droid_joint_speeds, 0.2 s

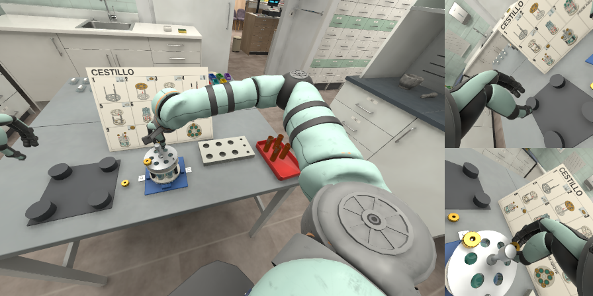R joints 93 64 -80 113 81 -76 93, 541 -137 116, 0 1 -100, 99 15 0, 15, tips 12 26 104, 20 53 105, 5 53 105. L joints 120 63 -104 98 103 -54 60, 588 136 202, 0 0 -100, -94 34 0, 28, tips 13 -19 105, 20 -59 106, 5 -60 106. Torso joints 220. Base. Camera 142 -52 495, 52 -47 -71, -60 -79 9

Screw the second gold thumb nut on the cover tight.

[0.00, -0.02, 0.00, -0.01, -0.01, 0.00, 0.01, 0.99, 0.001, -0.013, 0.005, 0.005, 0.003, -0.001, 0.000, 0.000, 0.000, 0.00, 0.00, 0.00, 0.00, 0.00, 0.00, 0.00, 0.66, 0.000, 0.000, 0.000, 0.000, 0.000, 0.000, 0.000, 0.000, 0.000, 0.000, 0.000, 0.000, 0.00]
